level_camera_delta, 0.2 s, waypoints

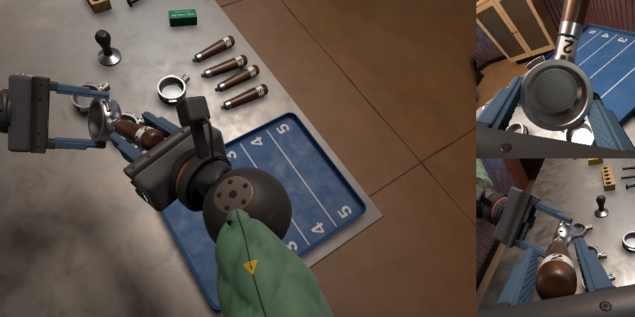R -95 404 222, -67 40 62, 70 6 71, 42. L -174 485 285, 94 32 15, -8 59 -80, 69. Camera 708, 10 90 42, 99 -11 0

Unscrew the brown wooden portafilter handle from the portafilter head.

R502500500475527523499 L499499500499500500490
